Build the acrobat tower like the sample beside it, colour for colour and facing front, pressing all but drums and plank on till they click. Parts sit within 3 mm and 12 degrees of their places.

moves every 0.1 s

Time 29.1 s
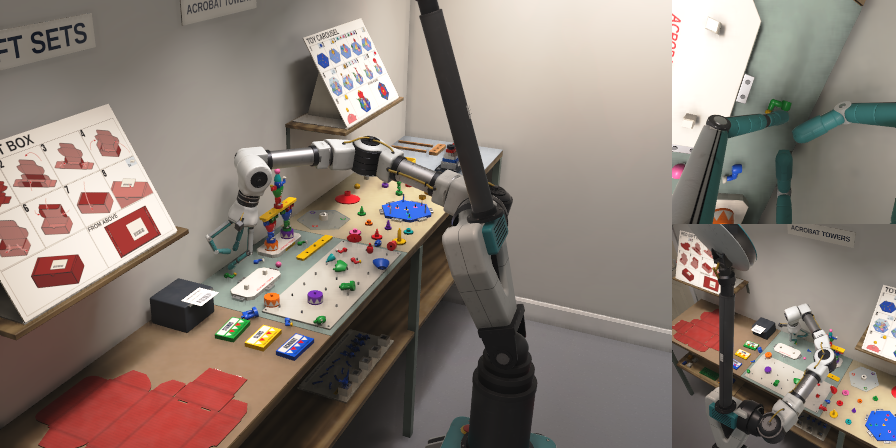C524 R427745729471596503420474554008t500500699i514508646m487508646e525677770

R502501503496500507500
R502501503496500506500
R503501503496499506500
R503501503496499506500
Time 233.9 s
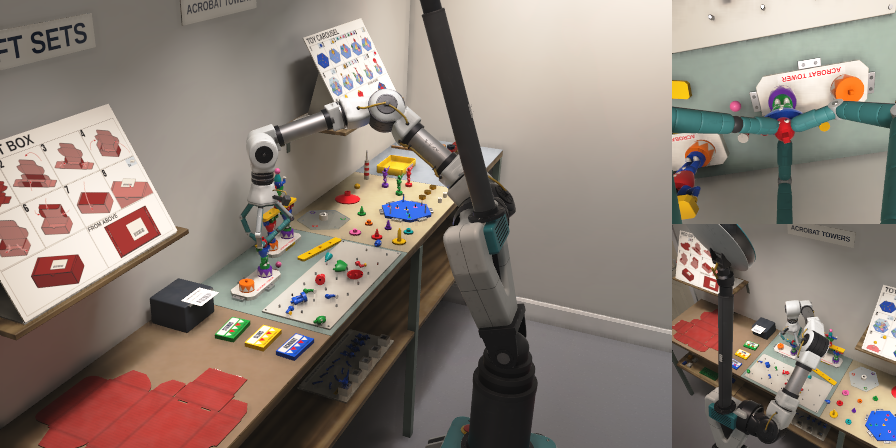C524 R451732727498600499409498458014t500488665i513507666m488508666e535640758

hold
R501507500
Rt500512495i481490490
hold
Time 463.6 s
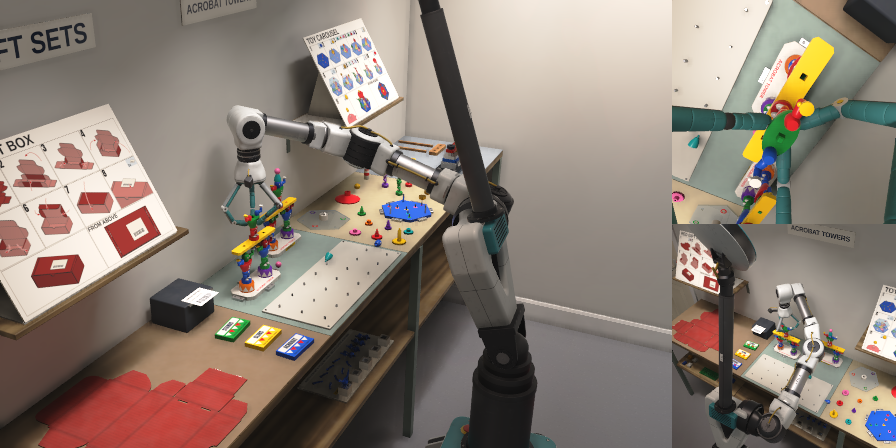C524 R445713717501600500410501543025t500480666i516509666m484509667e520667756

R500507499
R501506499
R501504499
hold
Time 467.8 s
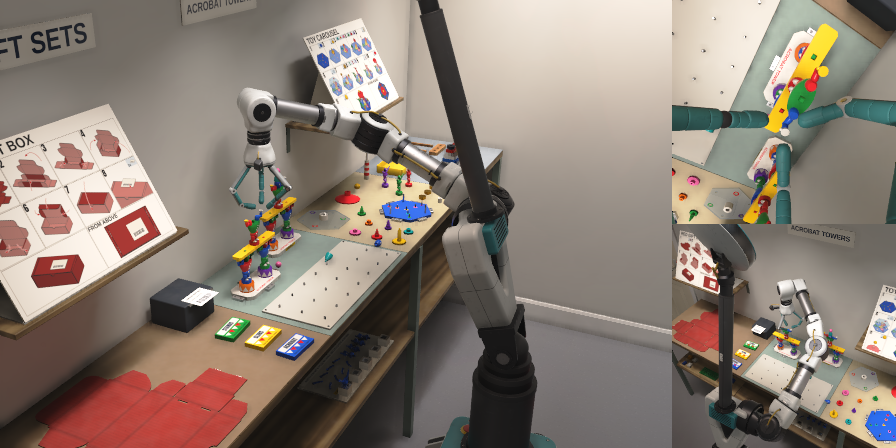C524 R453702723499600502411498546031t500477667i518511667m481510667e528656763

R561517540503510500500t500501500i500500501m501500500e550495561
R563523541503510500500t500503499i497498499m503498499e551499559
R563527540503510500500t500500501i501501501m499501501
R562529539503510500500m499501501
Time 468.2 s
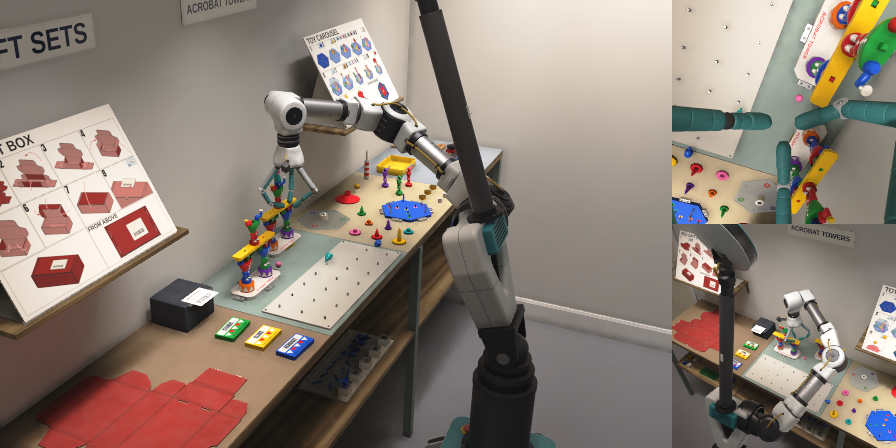C524 R471708736498600505416495554025t500480666i516509666m484509666e544654781

R561531539503509500500
R559533538503509500500
R559534539503509500500e554521542
R559534538503509500500e556521538
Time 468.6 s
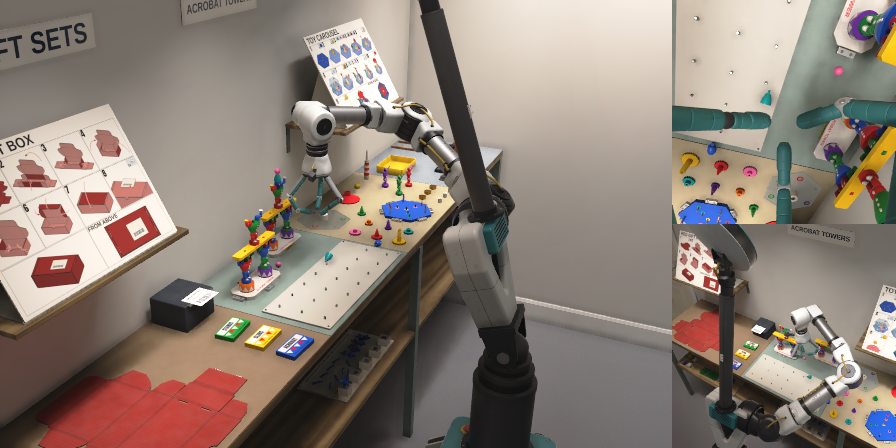C524 R489718748498600509422493562028t500479667i517510667m482510667e560660795

R559535538503509501500e558522535
R559535538503509501500
R558536538503509501500
R558537538503509501500
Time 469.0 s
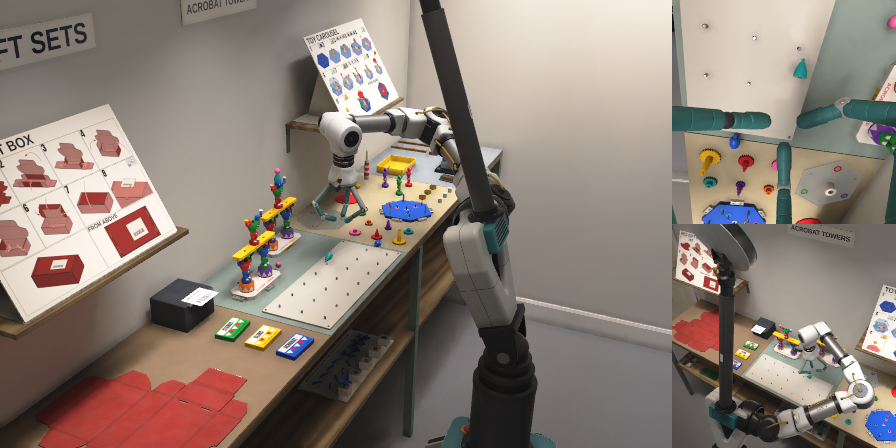C524 R507729760497599512428490569028t500479667i517510667m482510667e578666806

R557538538503509501500
R555538537503509501500
R551537534503508501500
R545535530503507501500
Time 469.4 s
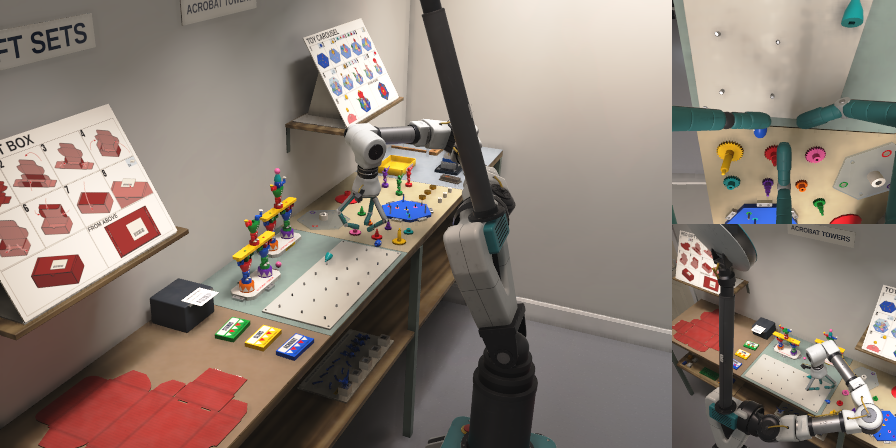C524 R524741772497599515435486575028t500479667i517510667m482510667e598677812

R534531523502505500500
R523525516501504500500
R513516509
R506509504
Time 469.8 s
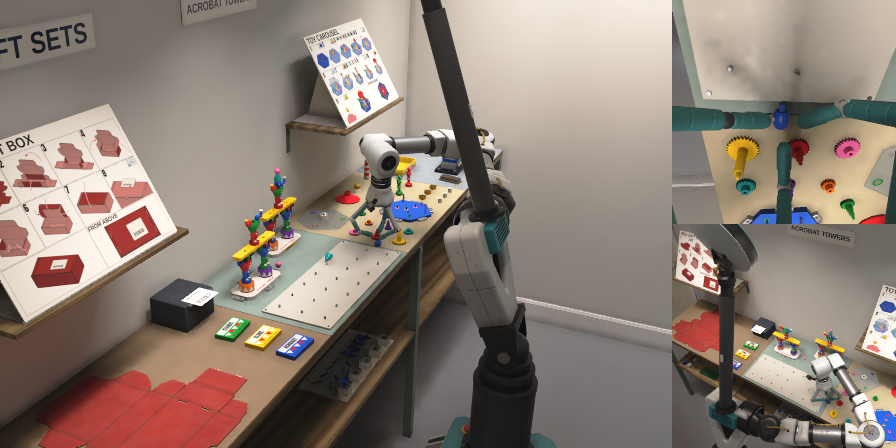C524 R532750779497599517439485578028t500479667i517510667m482510667e610684813

hold
R501500499501500500500
hold
hold
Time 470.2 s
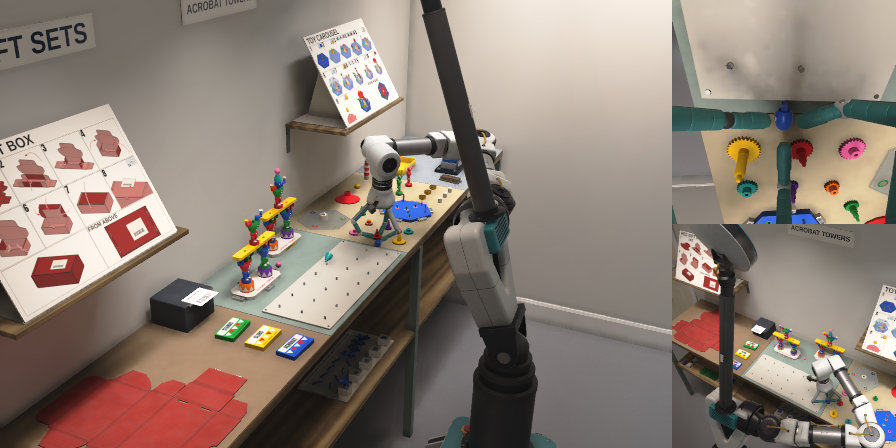C524 R533751779497599517439485578028t500479667i517510667m482510667e610684813

R500507500e503500500
R500515502
R500520503
R500520502
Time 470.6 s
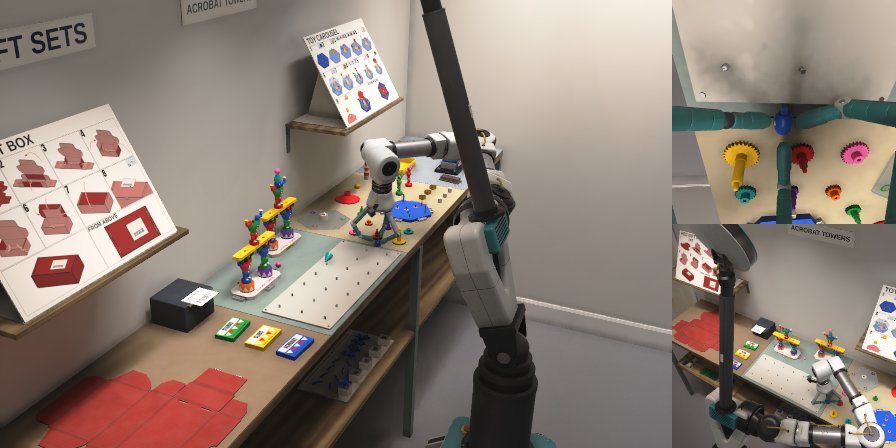C524 R533754780498598517439485578028t500479667i517510667m482510667e611684813

R500514501
hold
hold
Rt500502500i498499500m502499500
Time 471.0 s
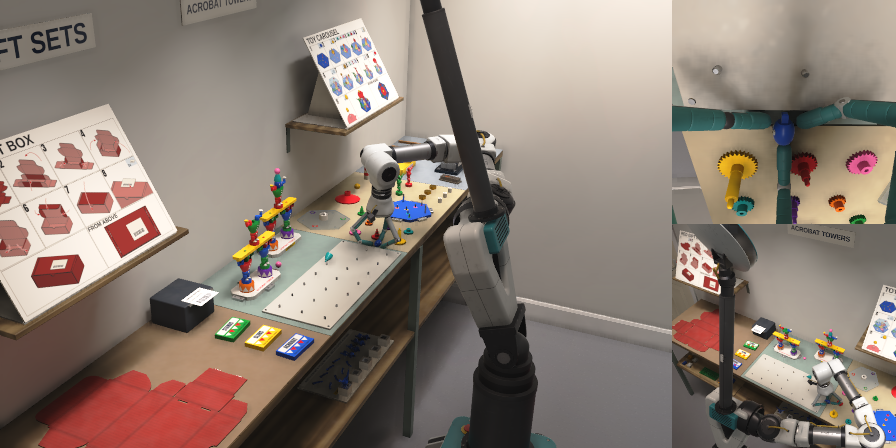C524 R533758781497598517439485578028t500479667i517510667m482510667e611685813

Rt500504501i496497501m504498501
Rt500504501
Rt500504500i496497500m504497500
Rt500500501i499500500m505497500
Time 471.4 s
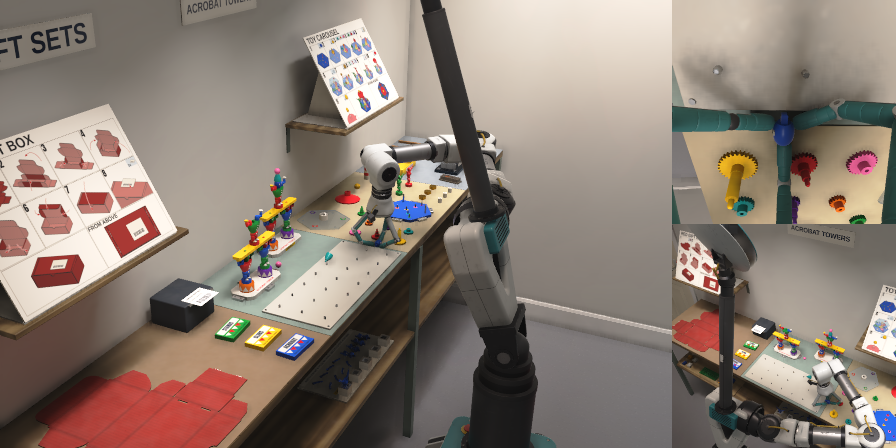C524 R533758780497598517439485578019t500484668i514508668m486508668e611685813

Rt500501499i498499499m502499499
Rt500504498i495497497m504498497
Rm503498497
Rt500503499i496498498m502499498
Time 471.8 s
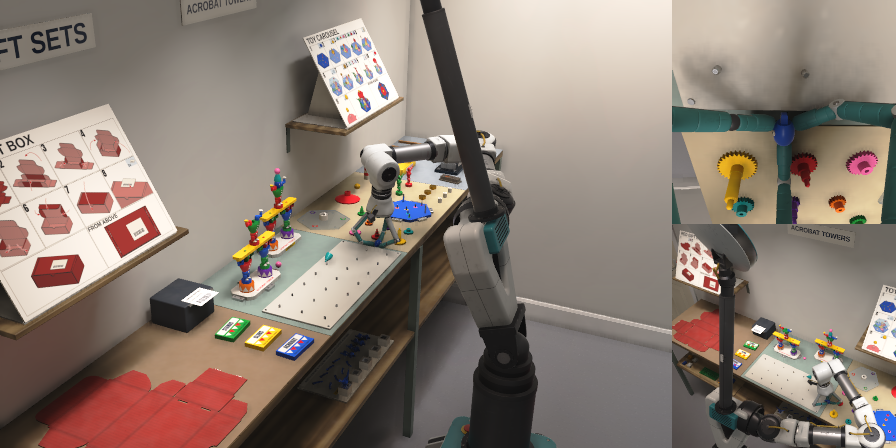C524 R533758781497598517439485578018t500485667i513508668m487508667e611685813

Rt500502499
hold
Rm503498499
hold
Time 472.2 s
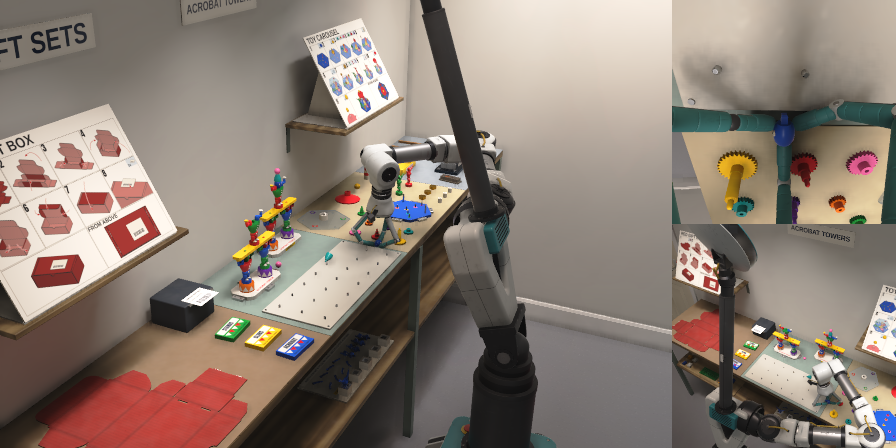C524 R533758781497598517439485578018t500485667i513508668m487508667e611685813

Ri496497498
hold
Rt500503499
R501495499m504498498
R500490498
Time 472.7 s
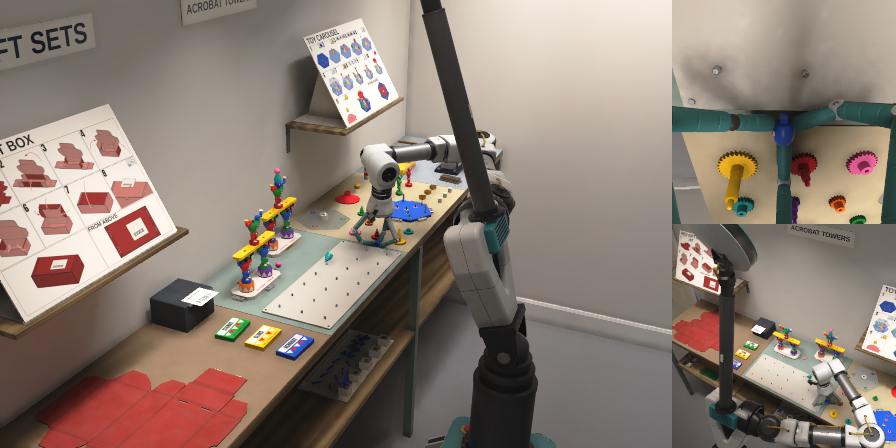C524 R533758781497598517439485578018t500485667i513508668m487508667e611685813

R500484495t500503498
R498479489501501501500
R495478476502501503500
R491479462503502506500
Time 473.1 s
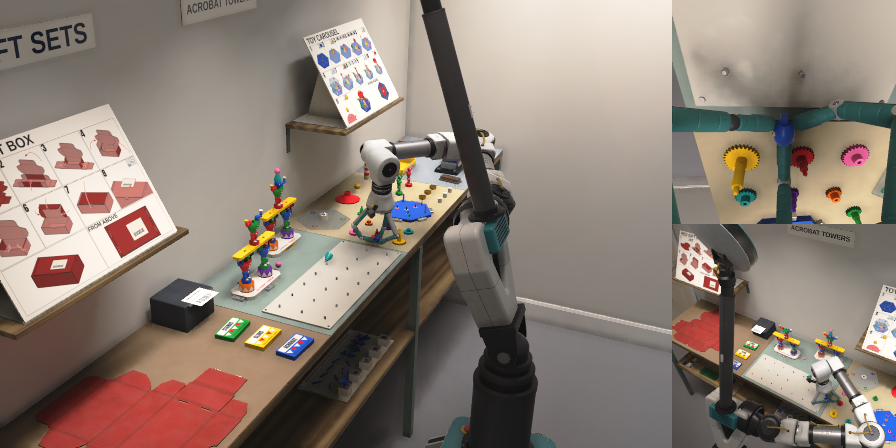C524 R532753778497598518440484578018t500485667i513508668m487508667e609684813

R489486450504502508500e464479497
R488494446504502508500
R490505454503501507500
R493513467502501505500
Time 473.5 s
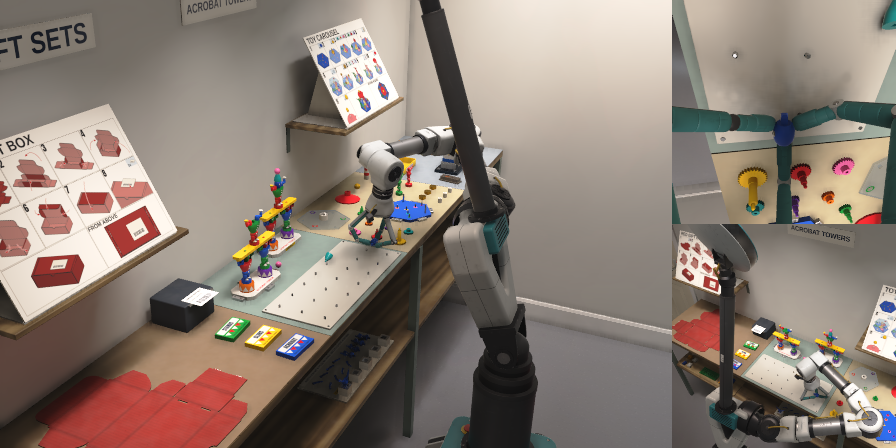C524 R528750764489597522443475578018t500485667i513508668m487508667e597677812

R497518480
R499518490t500502499m503498498
R500513495t500501500i499499500m501499500
Rt500499500i501500500m499500500
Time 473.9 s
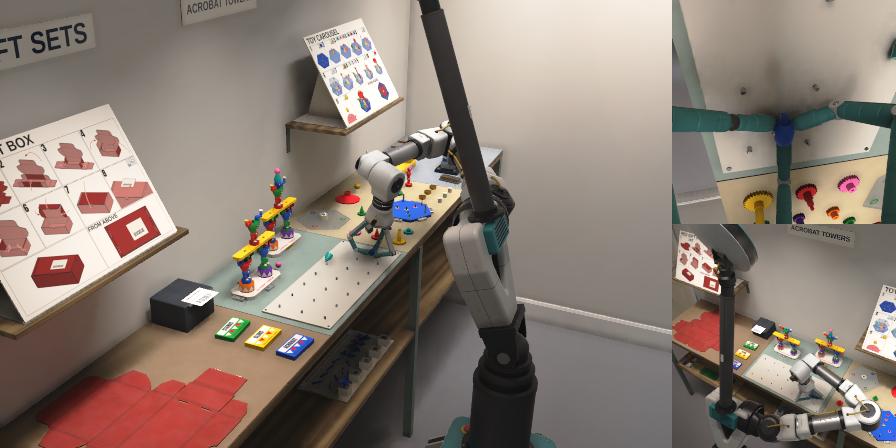C524 R527755759487596523444474579018t500484667i513508668m487508667e591677811

Rt500499500i501501500m499501500
Rt500498500i501501500m498501500
R501500499m499501500
hold
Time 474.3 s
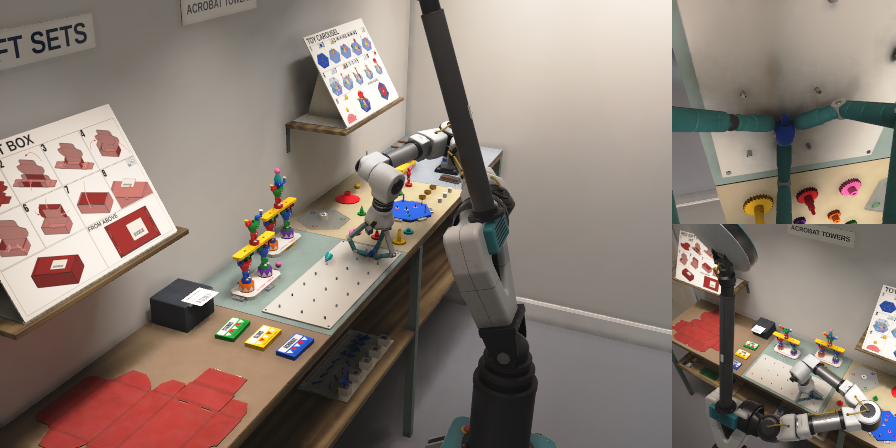C524 R527756759487596523444474579021t500484666i515509668m485509668e591678811

Rt500498501
Rt500497501
hold
Rt500497502
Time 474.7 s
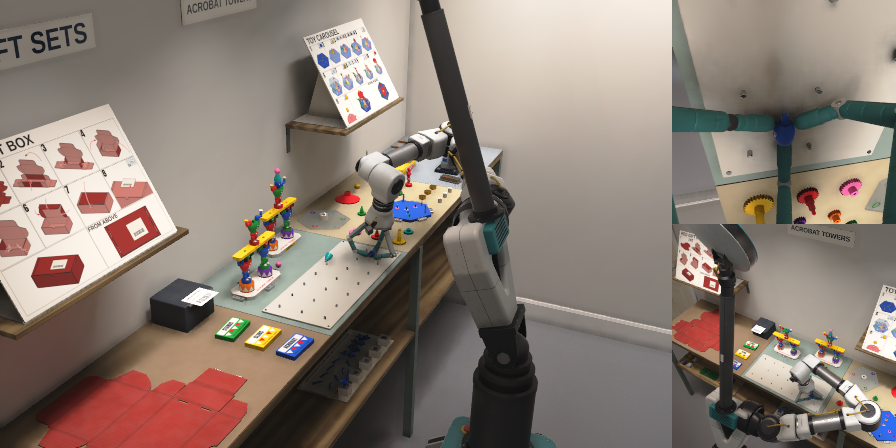C524 R527756759487596523444474579022t500483666i515509668m485509668e591678811

Rt500497502
hold
R500499499
R501495498
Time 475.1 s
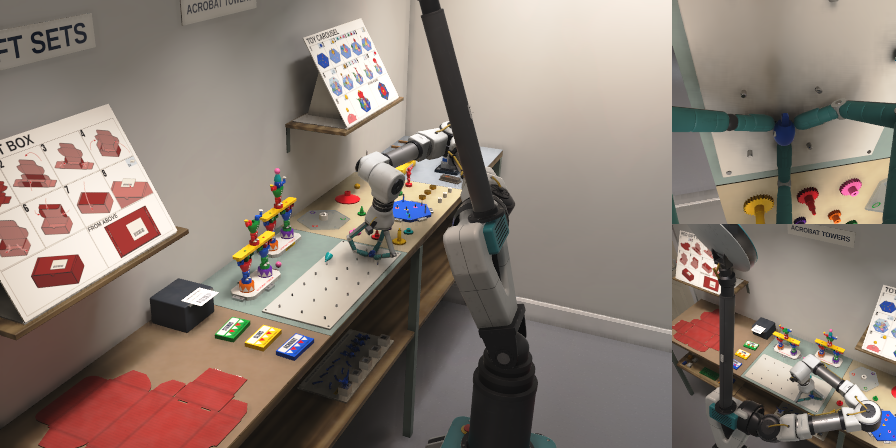C524 R527756759487597523444474579022t500483666i515509668m485509668e592678811

R501491497t500496503
R502486495
R503482495t500497500i503501499m497502499
R503479494501497500500i504502500m496502500
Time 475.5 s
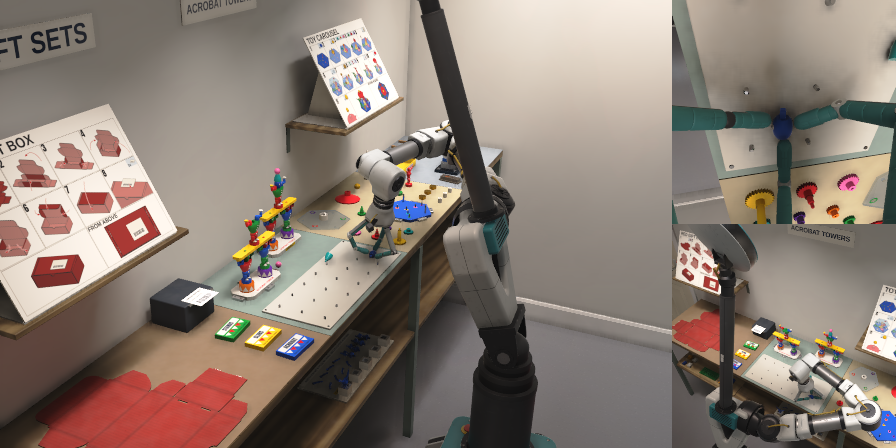C524 R527753759487596523444474579026t500479668i516509668m484510667e591677811

R503478494500494498500t500499499i503502500
R502480494501489497500
R501483495500485495500i501500500
R500486496501481494500e503496500
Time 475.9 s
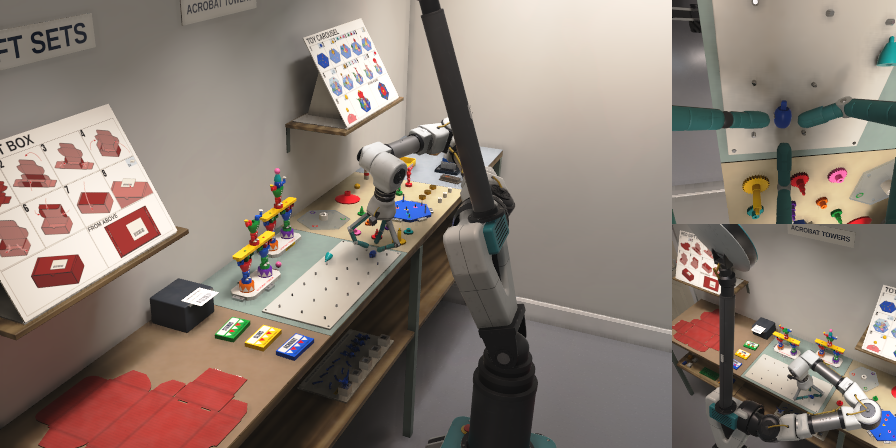C524 R528747757487597522437475573031t500478667i519511668m481511667e591675811

R500489496500478493500e504498500
R500491497501475492500e503497500
R500493497500474492500
R499495498500474493500
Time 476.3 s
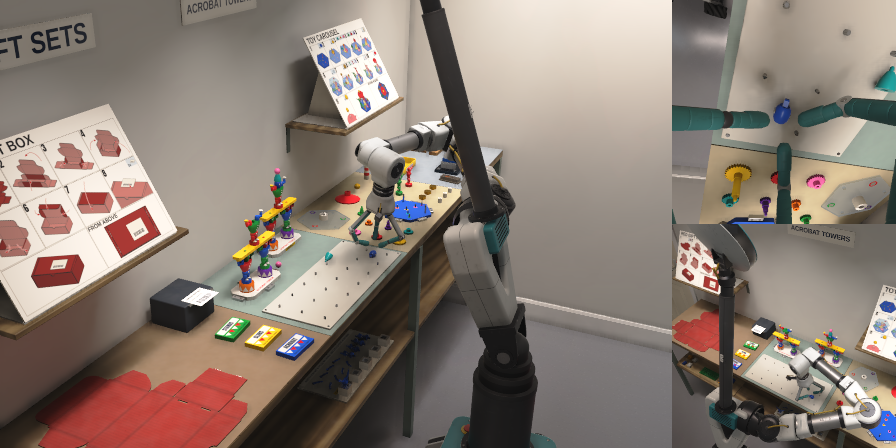C524 R528745756490597520419480555031t500478667i519511668m481511667e591673810

R499497498500474493500
R499498498500474493500
R499498498500474493500
R499499499499475494500
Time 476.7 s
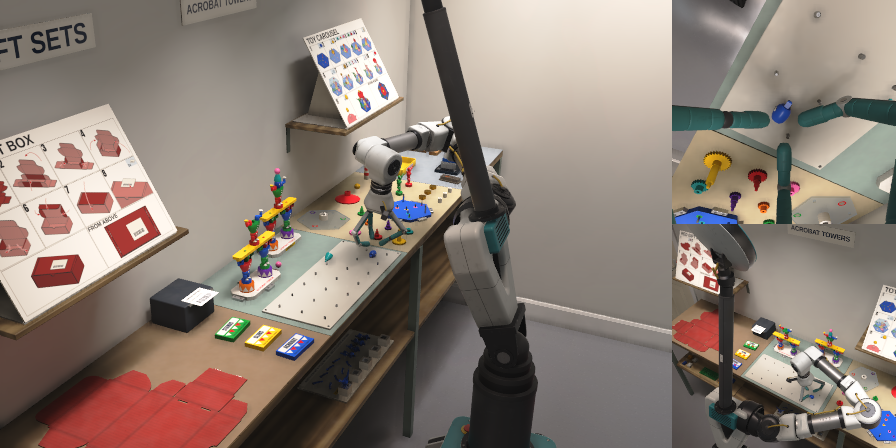C524 R528744756492598517406487531031t500478667i519511668m481511667e591674811

R499501499499475494500
R499505499499476494500
R499508499499478495500
R499511500500483496500e502507502
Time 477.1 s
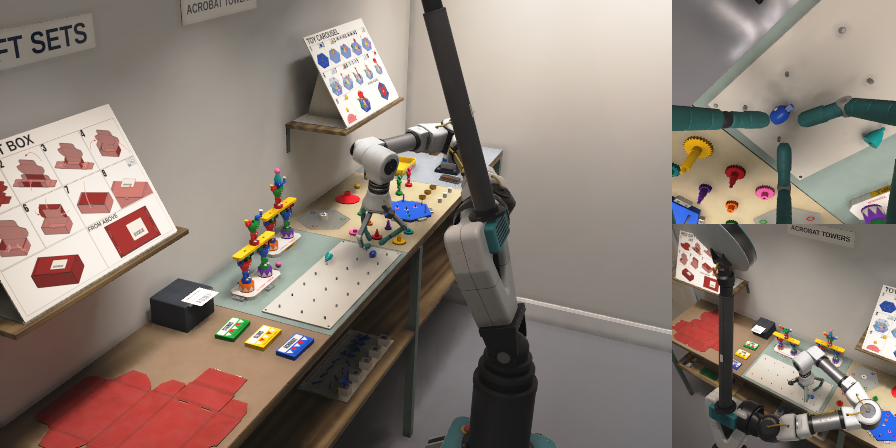C524 R527745756494599514400493506031t500478667i519511668m481511667e591676811

R499513501500488497500e503505502
R500510500
hold
R500502499500498500500
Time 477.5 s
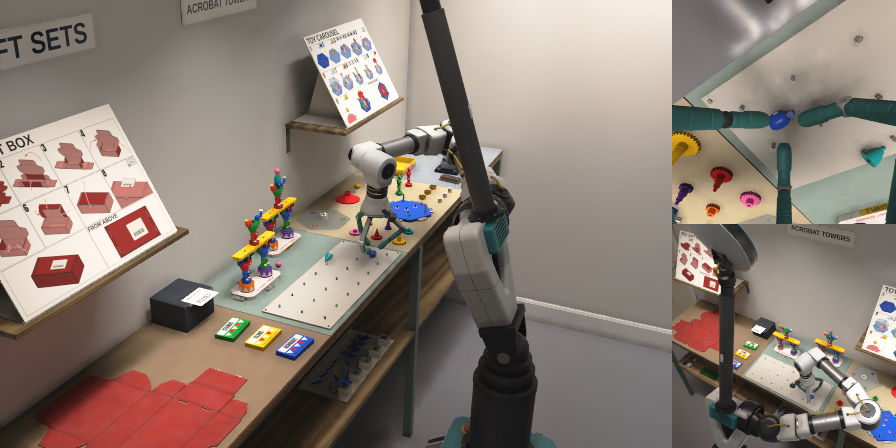C524 R527749756496599513400496496031t500478667i519511668m481511667e591677811

hold
hold
hold
R500505499501499497500
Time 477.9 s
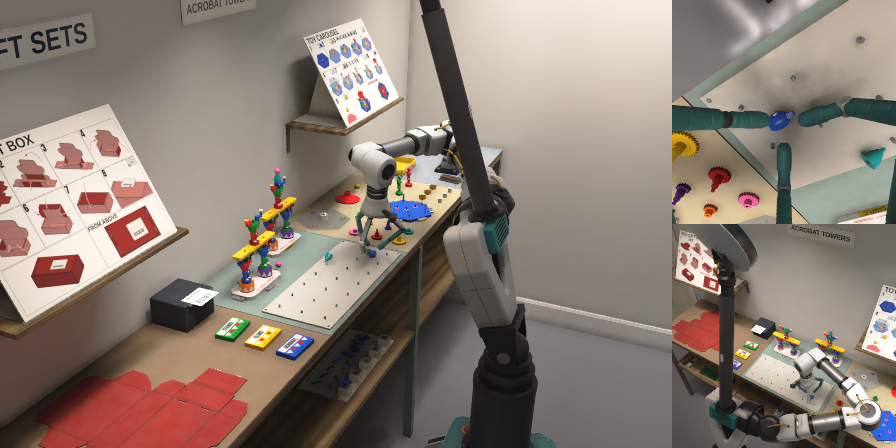C524 R527749756495599513400496495031t500478667i519511668m481511667e591677811

R499511499502499494500
R499518500502498493500
R500521501501499494500
R501517501
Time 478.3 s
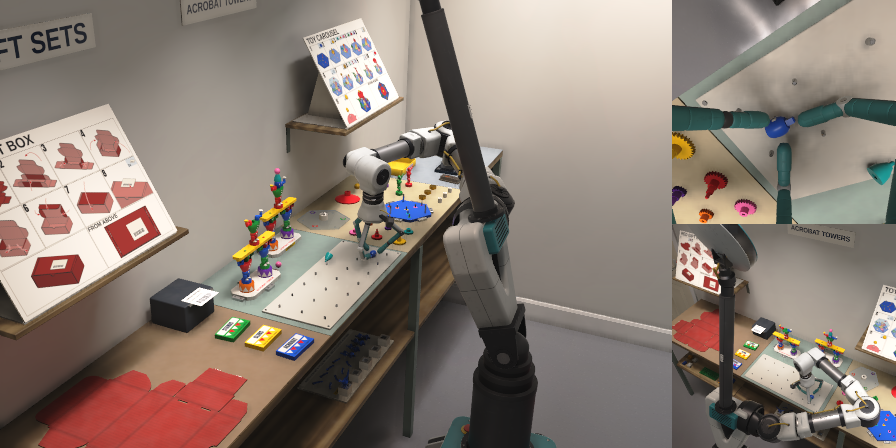C524 R527754757501599514400502493031t500478667i519511668m481511667e587678811

hold
hold
Rt500503500i497499500m502498500
Rt500505500i496498500m504497500
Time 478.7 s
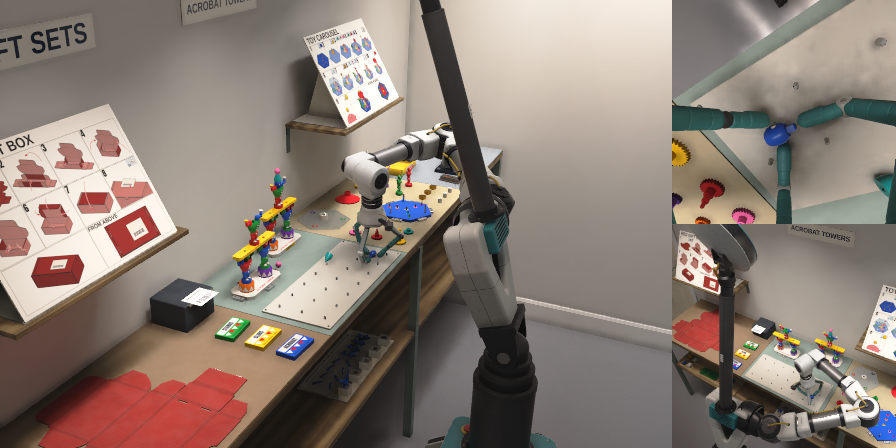C524 R527756757502599514400503493030t500479667i518510667m482511667e586679811

Rt500505500i496498500m504498500
Rt500505500i496498500m504498500
Rt500501499i499499500m502499499
Rt500503497i497498498m504497497
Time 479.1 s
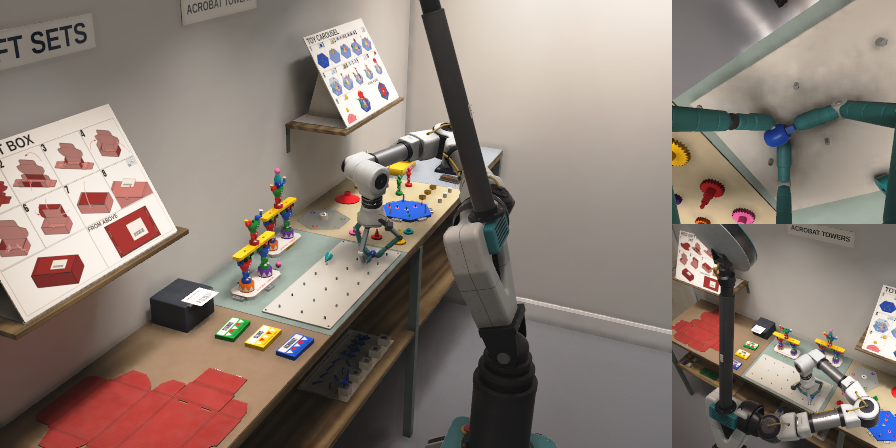C524 R527757757502599514400503493022t500483668i515509667m485509668e587679811

Ri496497498m505497497
Rt500503499i497498499m503498498
Rt500502500i498499500
Rm502498499
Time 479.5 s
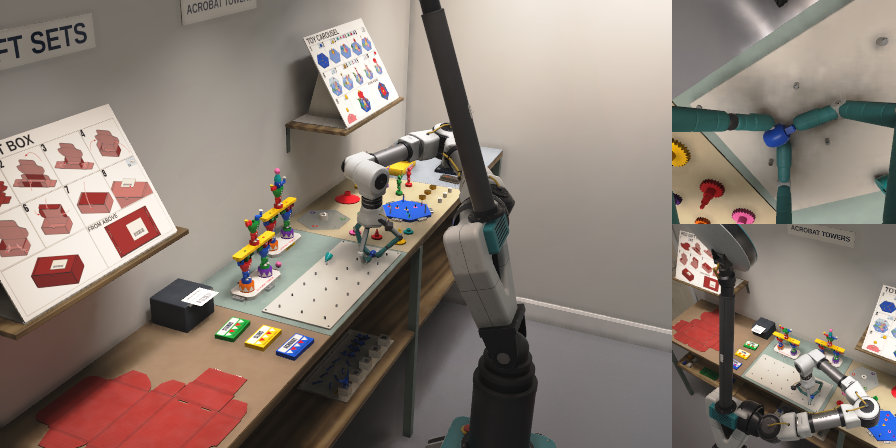C524 R527757757502599514400503493021t500483667i515508667m485508667e587679811

Rt500502499
Ri498499499
hold
R500498498
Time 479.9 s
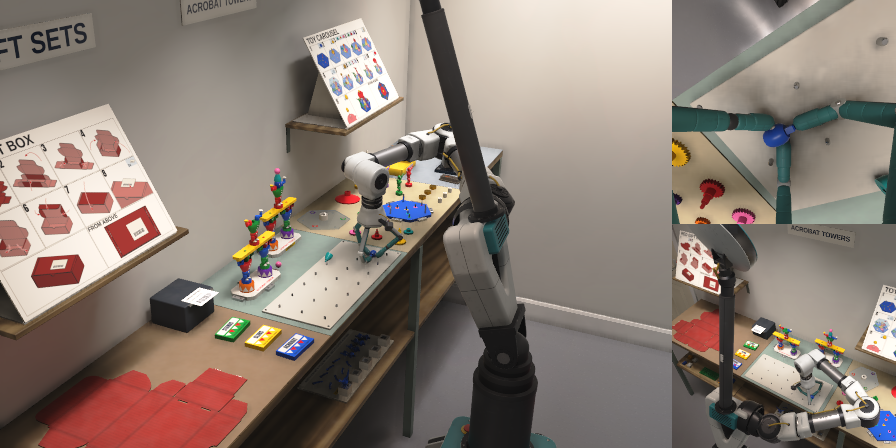C524 R527757757502599514400503493021t500483667i515508667m485508667e587679811

R500495498
R499491498
R496485498500501502500
R492480496500503505500
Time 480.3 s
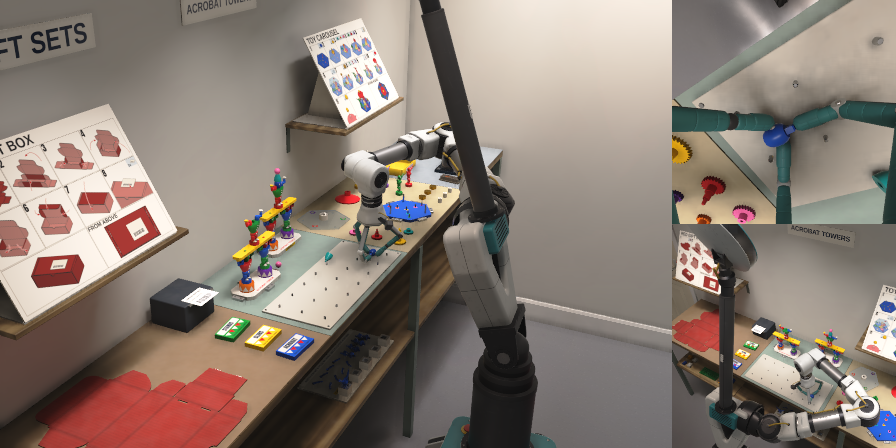C524 R527755757502599514400503493021t500483667i515508667m485508667e586678811

R486476494498506510500
R479475491497509514500
R473475490496511518500
R469475488495513520500e511493501
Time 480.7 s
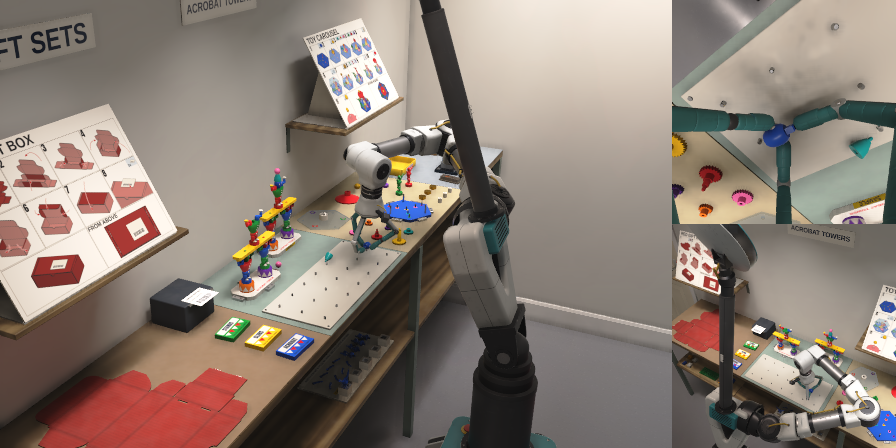C524 R521748755491599512400491501021t500483667i515508667m485508667e588676811

R467476487493514521500
R466477487492514522500
R465478487491514522500
R465479487490514522500
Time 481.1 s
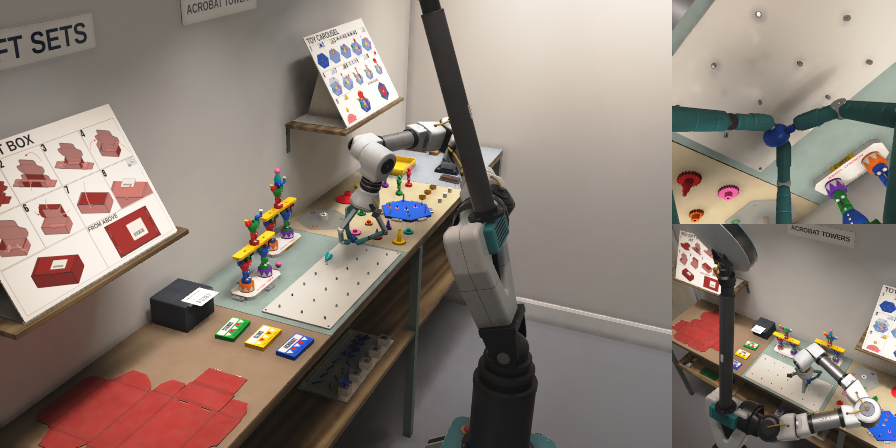C524 R509741751471595508406470517021t500483667i515508667m485508667e590675811

R465480487490513522500
R465481487489513522500
R465482487488513522500
R465483487487512522500
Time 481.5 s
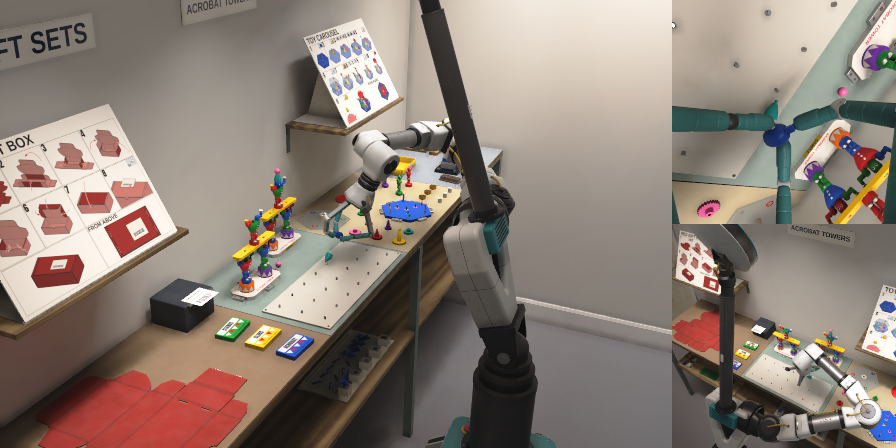C524 R497735748451587504419453534021t500483667i515508667m485508667e591675811

R464483487487512521500
R464483487486511521500
R464484486485511521500e500506501
R464484486485510521500
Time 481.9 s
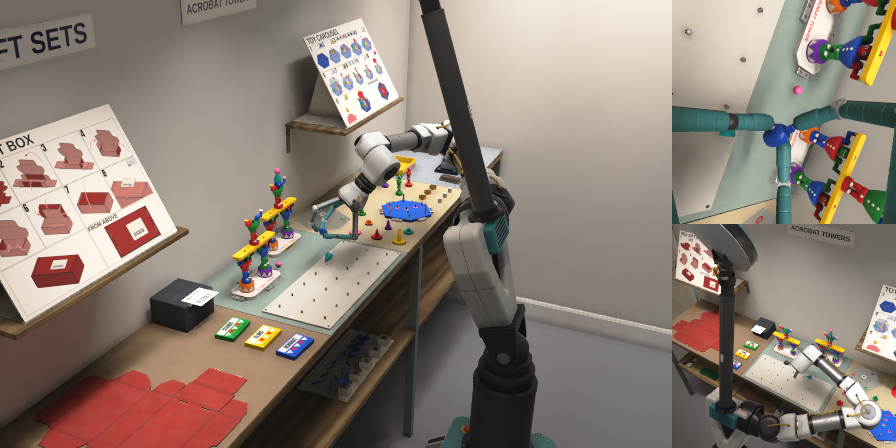C524 R484730744433574499436443551021t500483667i515508667m485508667e591677811

R463484486484509521500
R462485486484509520500
R461486487483508520500
R461485486483507520500
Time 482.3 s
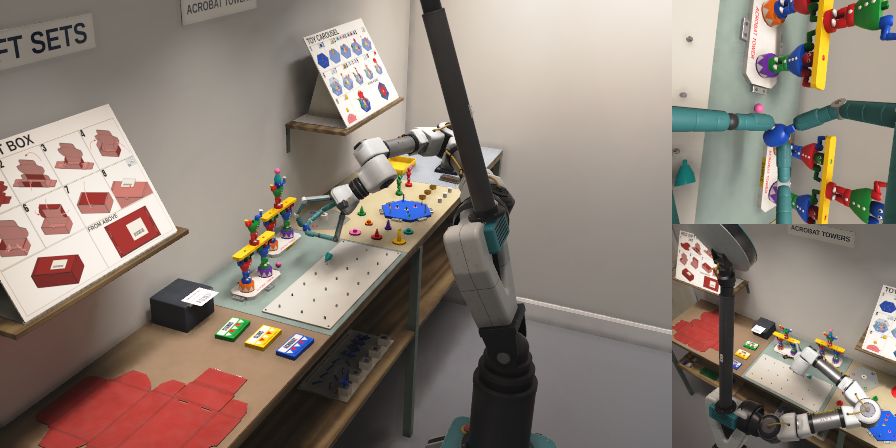C524 R472724740419558496454441566021t500483667i515508667m485508667e587679811

R459486486482506520500
R458486486482506520500
R458488487483505519500
R460489487484504517500e476522496
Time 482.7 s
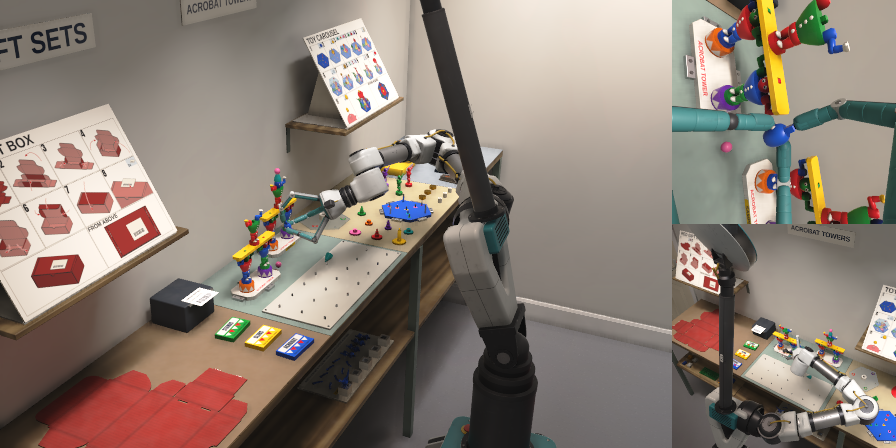C524 R458719736408540492470447579021t500483667i515508667m485508667e581685810

R465492489488503514500m502498499
R471495491491502510500
R481497494
R489498497
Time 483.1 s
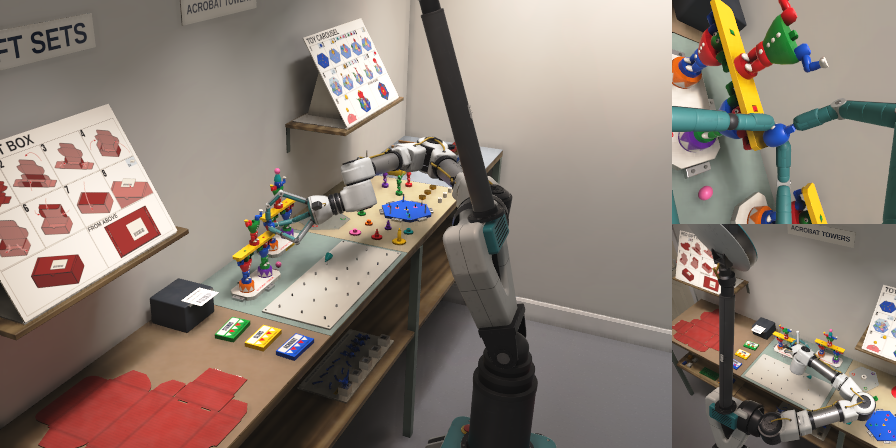C524 R448717734404527491479453586021t500483667i515509667m485508667e574690809

R496499498
hold
hold
hold
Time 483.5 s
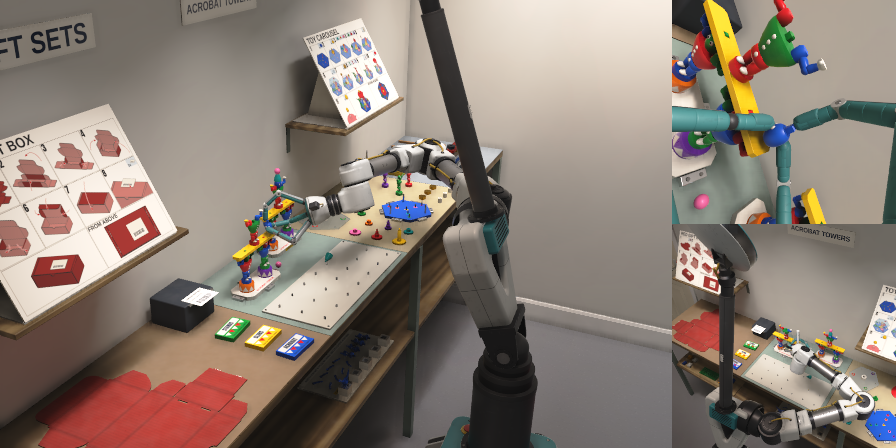C524 R447717733404526491479453586021t500483667i515509667m485508667e573690809

R501503498500501501500
R501506498500501502500t500502499i499499499
Rt500501500i499500500m501499500
Rt500499500i501500500m499500500
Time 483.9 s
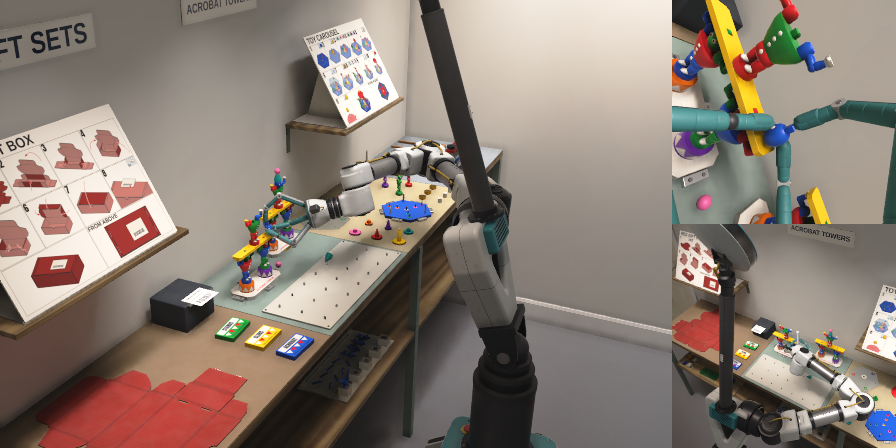C524 R447718733403525491480453586022t500482668i515509667m485508668e573692809

Rt500498500i501501500m499501500
Rt500498500i502501500m498501500
Rt500498500
hold
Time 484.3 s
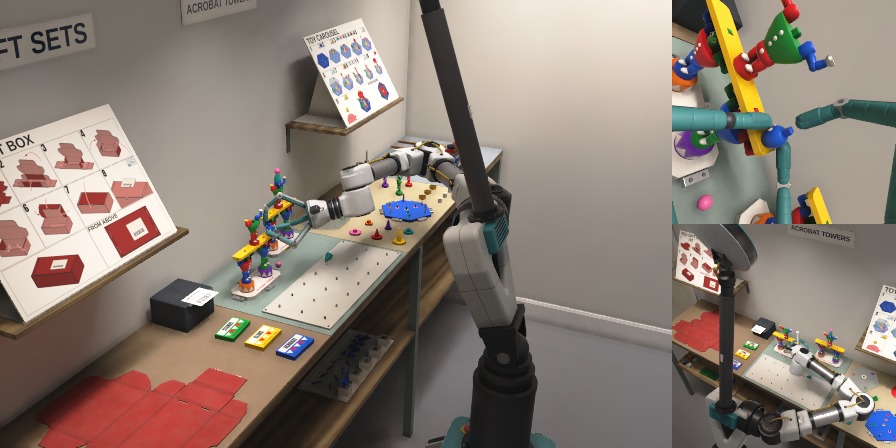C524 R447718733403524492481453586028t500479668i517510667m482510668e573693809

Rm499501500
Ri501500501
hold
hold
Rt500498500i502502500m498501500
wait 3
R503499499
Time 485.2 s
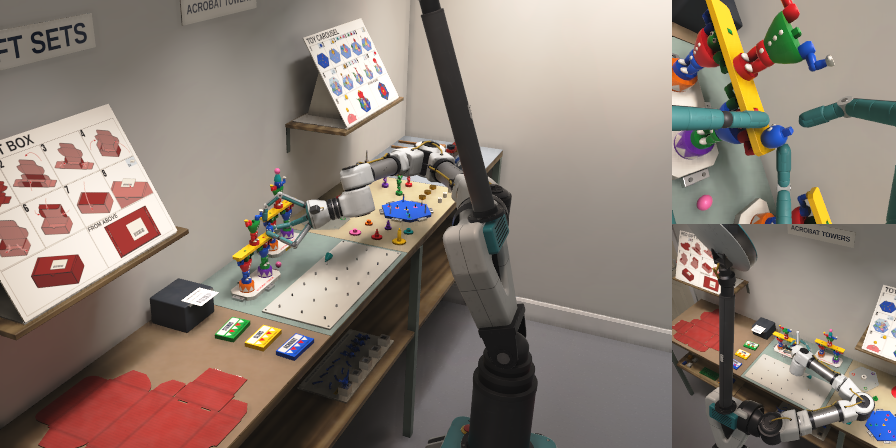C524 R447718733403524492481453586033t500477668i520512668m480511668e573693809

R507498499
R512496500
R516495500
R518494500500500498500
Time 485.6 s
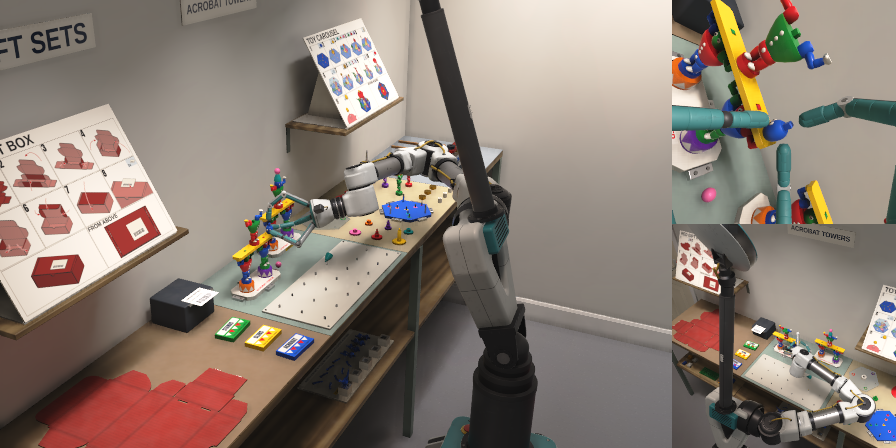C524 R450718734403524492481453586033t500477668i520512668m480511668e575692809

R518493500499501496500
R516491500497501492500
R513490499496502487500
R509489499494503482500t500501500i499499500m501500500e500474498
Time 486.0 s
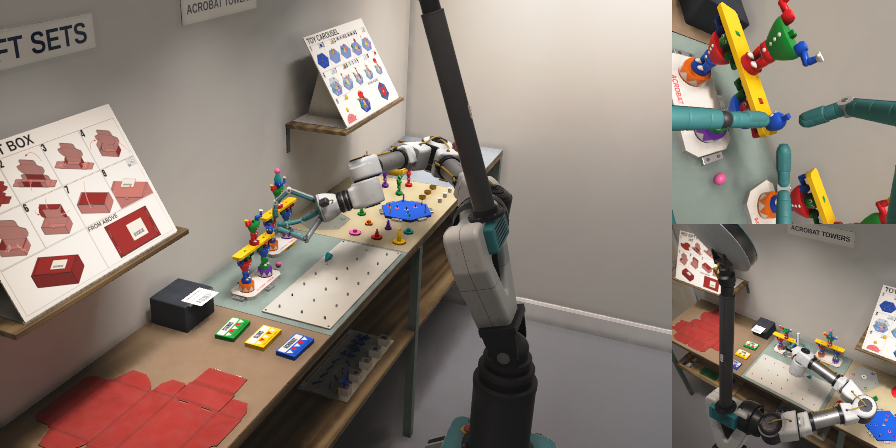C524 R455716734406532492478457588033t500477668i520512668m480511668e578689810

R506489499493504478500t500503498i496497498m504498498e493471495
R503489498493504476500t500502500i498499500m502499500e488470492
R501489498493505475500t500501500i499499500m501499500e483475491
R499489497493506475500t500504499i497498499m504498499e478476488
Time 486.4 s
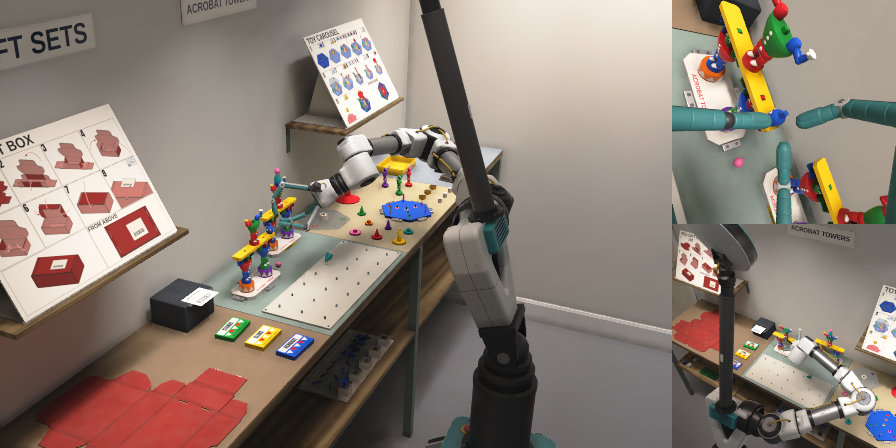C524 R456715734416554493474470592027t500480667i517510667m483510667e574680808

R498490497493506475500t500501500i499500500m501500500
R497491496494507475500t500502499i497498499m503498499
R496491497495507475500t500499501i501501501m499500501
R496491497495508475500
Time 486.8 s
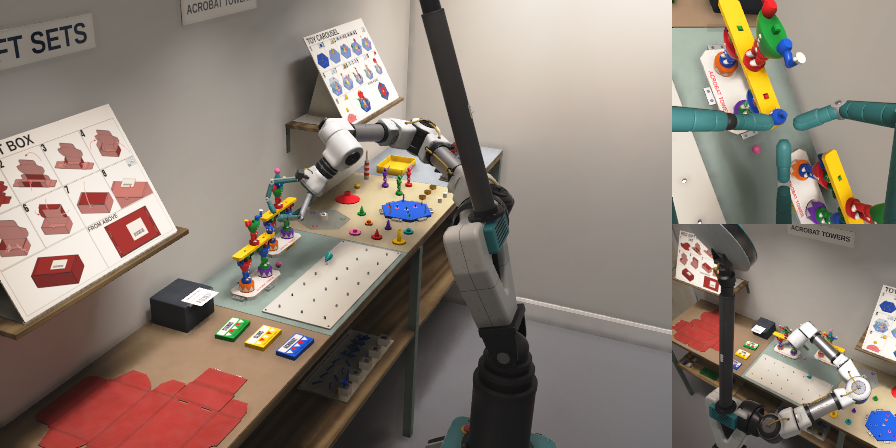C524 R456714734432573495475483595023t500481667i515509667m485509667e566673803

R495491497495508474500
R495492497496509475500
R494493497497509475500
R494494496498510475500
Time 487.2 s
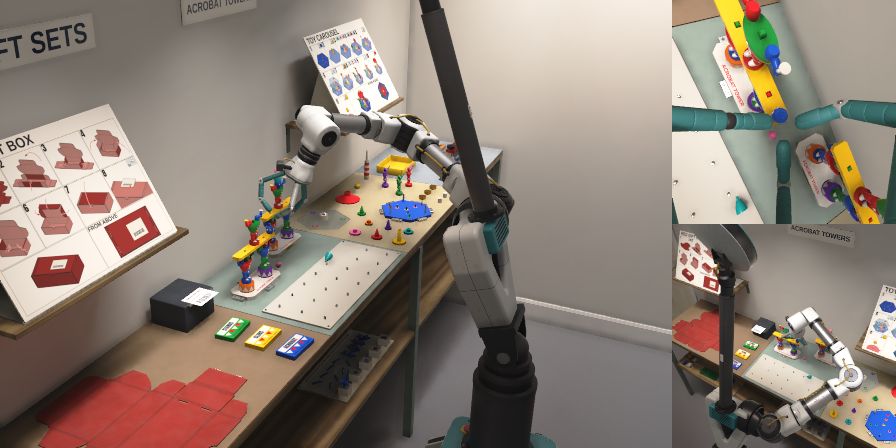C524 R456713734454589496480494598024t500481667i516510667m484509667e555668796

R494495497498510475500
R493496497499511475500
R493498497499511476500
R494500497500511477500
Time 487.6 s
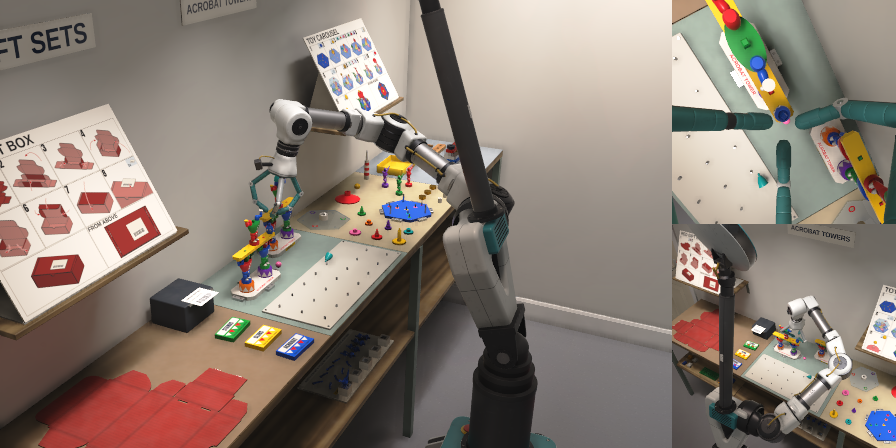C524 R455713734478598498491500600024t500481667i516510667m484509667e543664786

R495503497501510479500
R496506498501508482500
R497510498502506486500
R498510498501504491500
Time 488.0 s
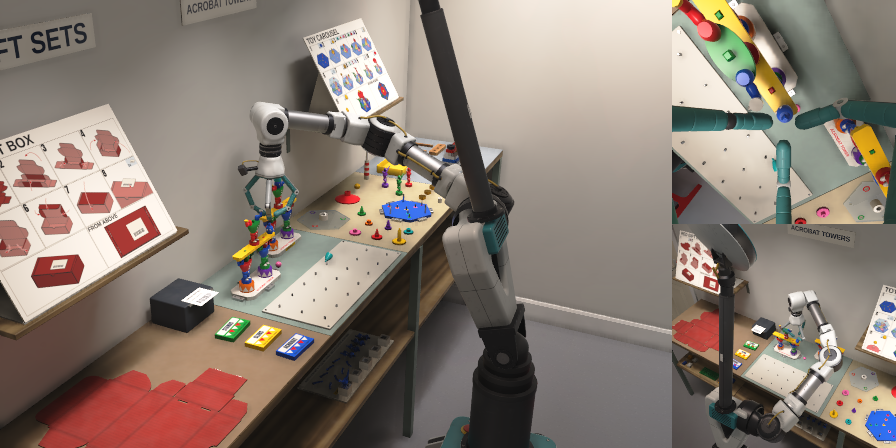C524 R455715733497600500499500600024t500481667i516510667m484509667e534664776

R499507499
hold
hold
hold
R500508499500501499500
